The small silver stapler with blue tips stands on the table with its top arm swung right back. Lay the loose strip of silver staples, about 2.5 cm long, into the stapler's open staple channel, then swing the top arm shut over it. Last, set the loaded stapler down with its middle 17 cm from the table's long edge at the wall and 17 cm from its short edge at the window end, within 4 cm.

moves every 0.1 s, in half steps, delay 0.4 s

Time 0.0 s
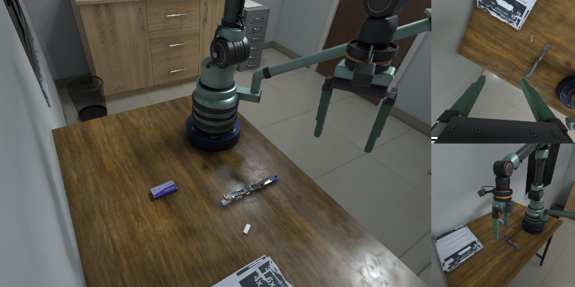C541 R565580342508599490419512557080

hold
R496504499500510500500
R489512495502526499495
R477522492505548497500
R468534488507572496495
R461542484510590494500
R454546484510600494495
R453546484508604494500
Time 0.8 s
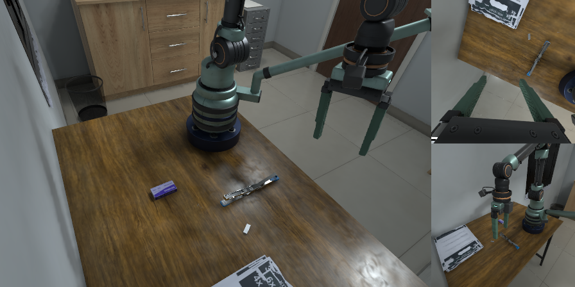C541 R564581342508599490427512568075

R451548481507606496495
R453548482509606496500
R453548482507608496495
R453548484507606498500
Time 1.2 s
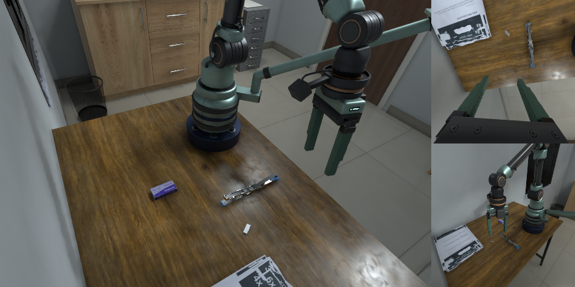C541 R555591339505600492487509599065

R451550483507606498495
R453548482505606497500
R455548482505608497495
R454550484504604499500
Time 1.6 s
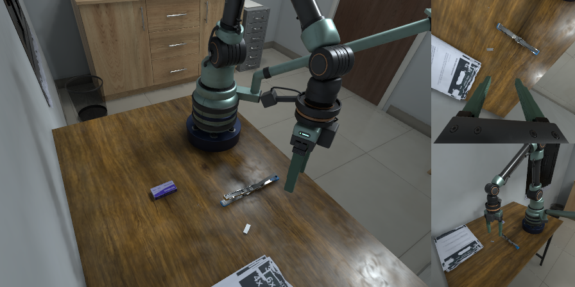C541 R545601335503600495563502578055

R454554484504602499495
R462562486504586499500
R478570490502554500495
R489566495500528500500
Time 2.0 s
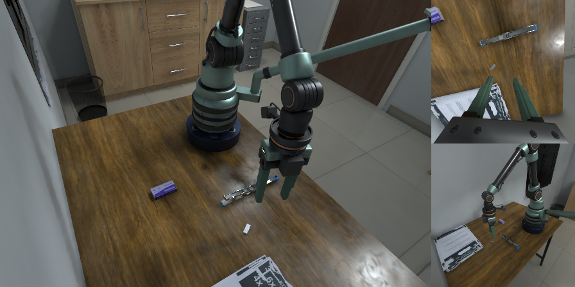C541 R535612331501600498600499509045

R496550499500510500497
R500528500
R500512498
hold
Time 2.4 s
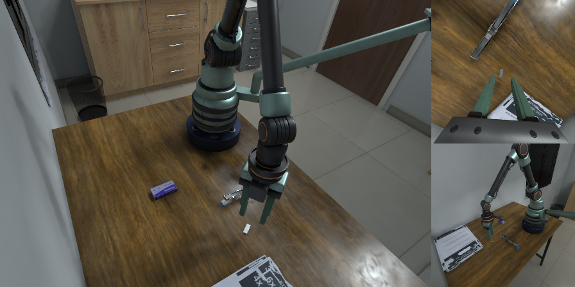C541 R528626329500600500590500457035

R500498500
R500498500500500500497
R500502500500500500496
R500506502
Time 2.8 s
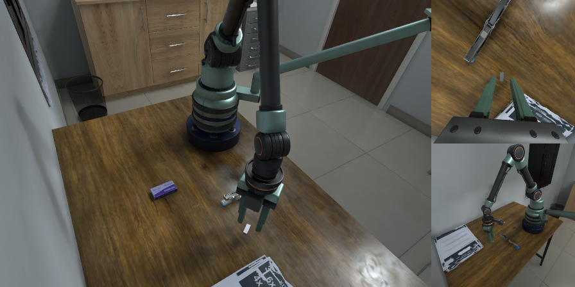C541 R527632329500600500589500455032

R498510501500500500497
R498510501
R498510501500500500497
R500510502
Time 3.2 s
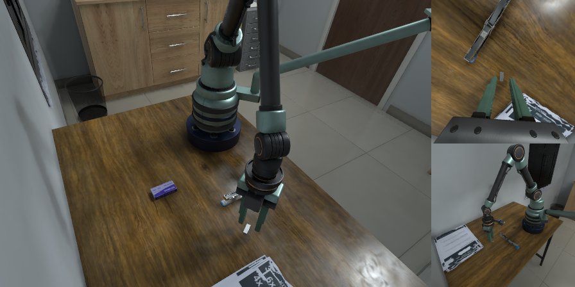C541 R527632329500600500589500455028

R500510502500500500497
R498510501
R498510501500500500497
R500508500
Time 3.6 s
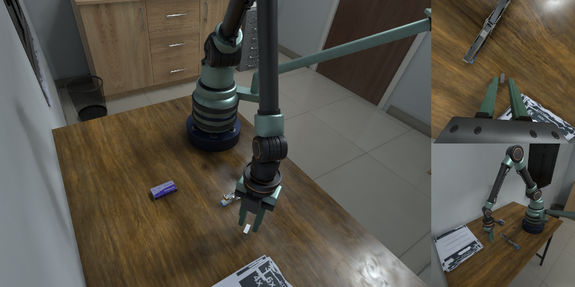C541 R527634329500600500589500455022

R500508500
R500506500
R500504500
R500504498
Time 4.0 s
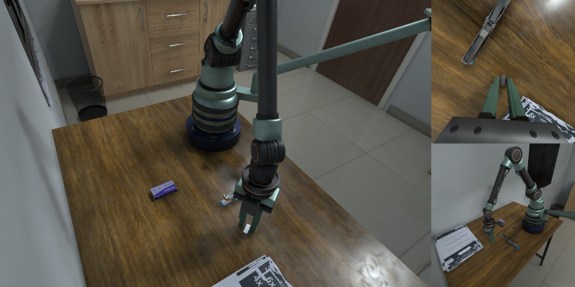C541 R527636329500600500589500455016

R500504500
R500504500
R500506500
R500500500
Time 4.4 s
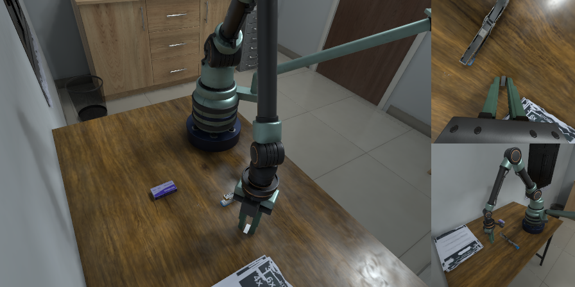C541 R527637329500600500589500455016

hold
hold
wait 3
R500498500
R500496500500500500497
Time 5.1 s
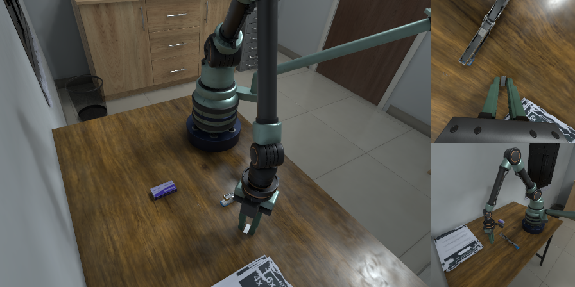C541 R527638329500600500589500455016

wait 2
R500500500500500500497
hold
R500500500500500500497
hold
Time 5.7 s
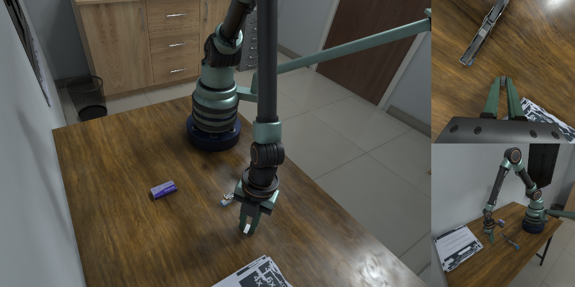C541 R527637329500600500589500455013

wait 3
R500484500
R500466502
R497456512498508500500
R492458523500518500500
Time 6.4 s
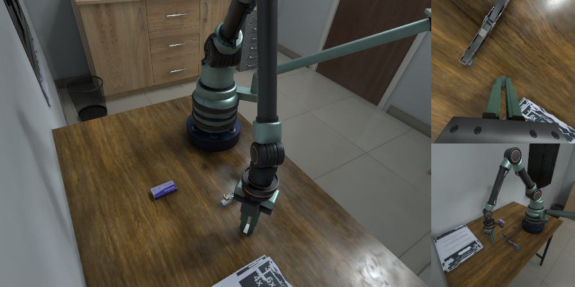C541 R527637329500600500589500455009

R483474541500534500500
R477492558500548500500
R478502564500552500500
R478506563500550500500
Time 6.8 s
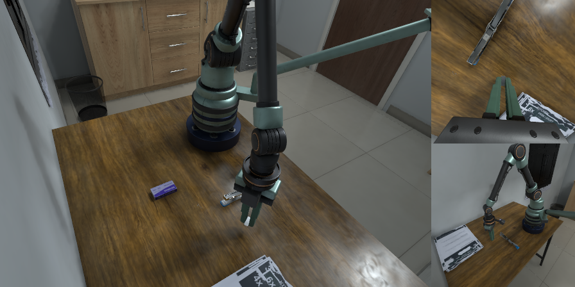C541 R526630331500600499587500451009

R482510547500538500500
R489514528502524500500
R495510513
R499504504500502500500
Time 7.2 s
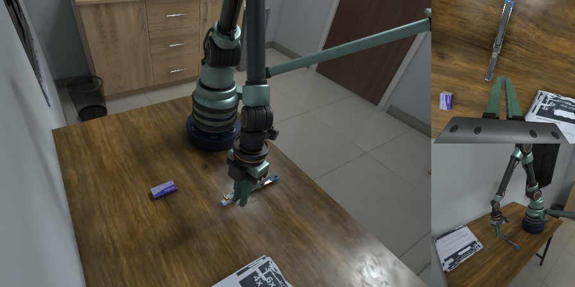C541 R521628343500600499565499424009

hold
hold
R497500503
R494502507500502500500
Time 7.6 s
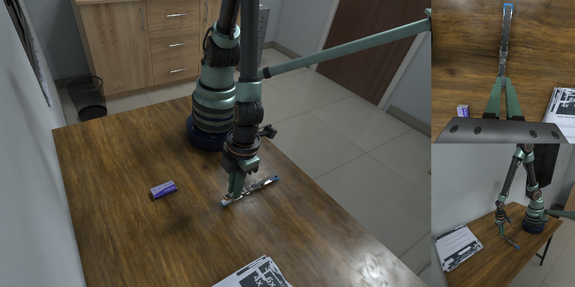C541 R519630349500600500553500415009

R496504507
R500504502
R500504500
R500504500
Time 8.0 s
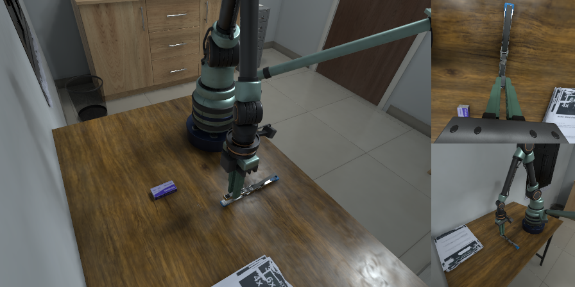C541 R519630349500600499553499415009

R500506500
hold
hold
hold
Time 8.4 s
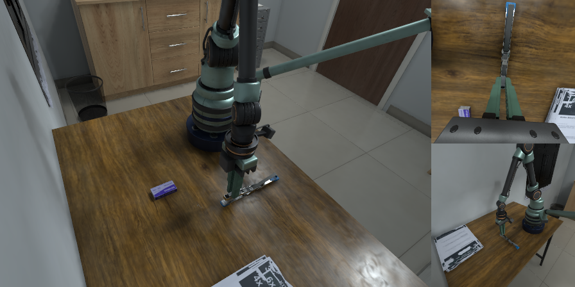C541 R519631350500600499552499415009

hold
R500502500500500500508
hold
hold
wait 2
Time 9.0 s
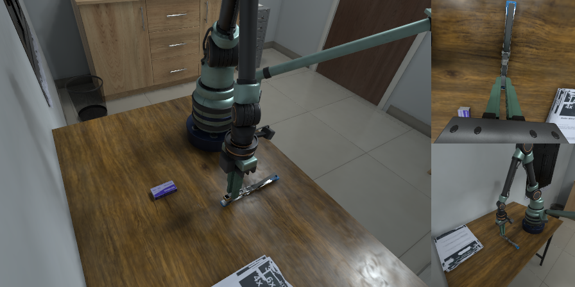C541 R519632350500600499552499415009

hold
R500482500500500500506
R505466503500500500512
R532466519
R563478537500500500503
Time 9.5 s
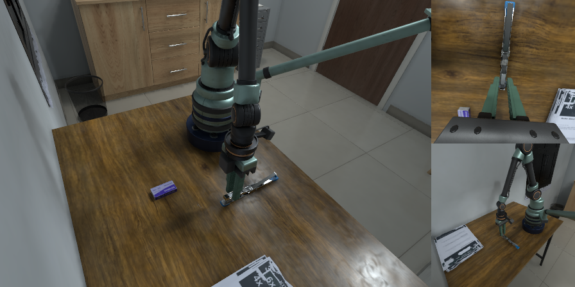C541 R519632350500600499552499415017

R584494544502500500500
R593506548502500500503
R594510553
R583510556
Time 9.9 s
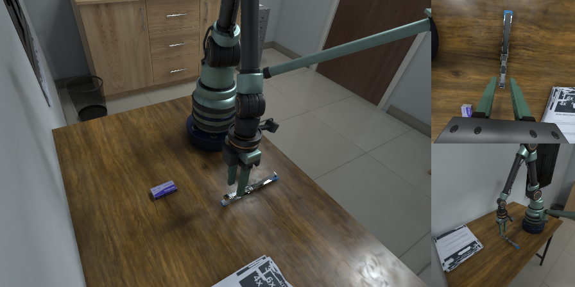C541 R522627351500600499552499415029

R561508544
R540506531
R521504514
hold
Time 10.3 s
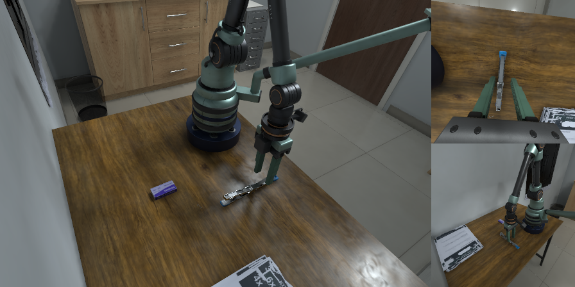C541 R540627362500600500552500415035

hold
hold
R500510502500500500497
R500522502500500500496
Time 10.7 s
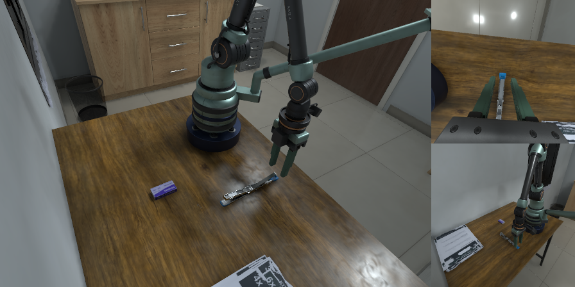C541 R549628369500600500552500415035

R500530502
R501534502500500500497
R501530502
R501522502500500500497
R500512502
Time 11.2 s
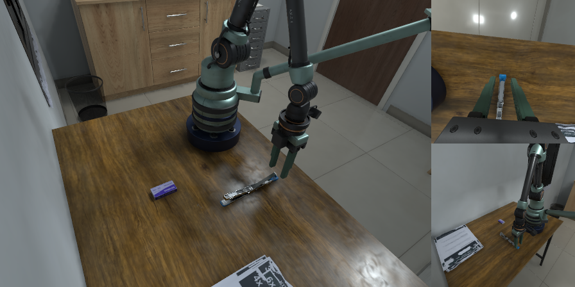C541 R550630369500600500552500415030

R500504500498500500497
hold
R500498500500500500497
hold
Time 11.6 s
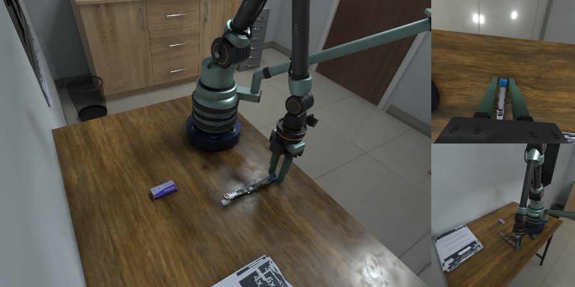C541 R550637370500600500552500415024

R500500500500500500497
hold
R498498500
R490488499503496503496
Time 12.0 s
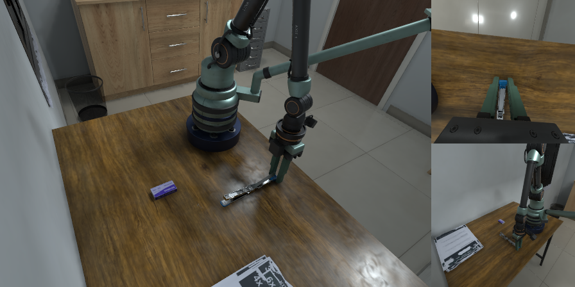C541 R550637370500600500552500415019

R477476500507490506509
R463462501509484506500
R450450502513480507500
R444446500516476508509
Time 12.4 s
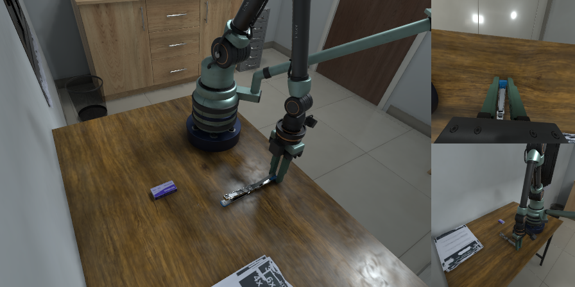C541 R550637370500600500552500415018

R444450500517472506509
R444452494515470500500
R445454488511468497500
R449456483506464491500
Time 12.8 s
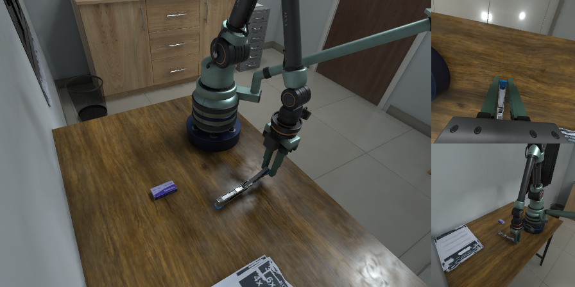C541 R542629369495600506561507421019

R452458478499462489500
R454460468493460488500
R458460461486458488500
R463460449478454490500
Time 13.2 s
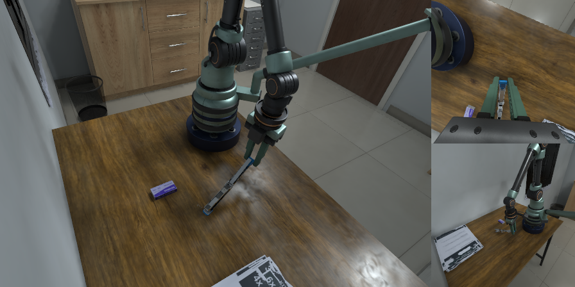C541 R528618367493599515577515438019

R470464441473452493500
R480466433476452498500
R487468431479454501500
R491476446487462503500
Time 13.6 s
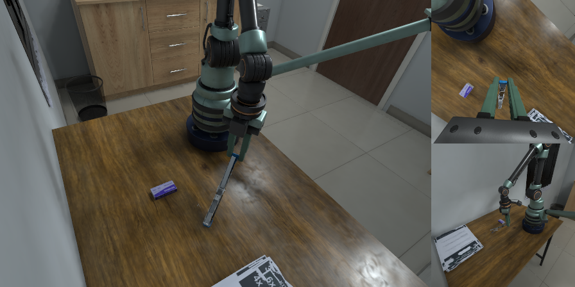C541 R517609360498600509593505463019

R495486464491474502500
R497492481
R500498494
R500500500500500500500
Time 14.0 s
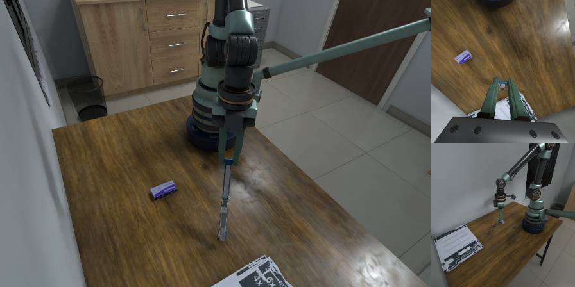C541 R513602346501600491600499497019

hold
R500502502502500500507
R500506508512500501500
R499512512528500503500
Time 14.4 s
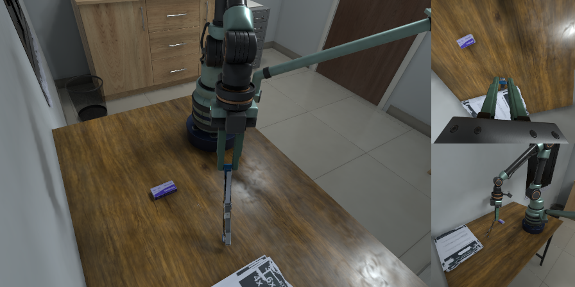C541 R512600341501599488600500509018

R499524514543500503500
R499536512550500504500
R501546504552500505500
R501550494548500504500
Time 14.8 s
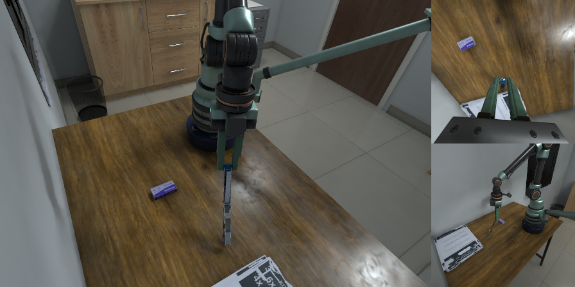C541 R512601343500600494600500509018

R500544492538500503500
R500532492524500502500
R499516496510500501500
hold
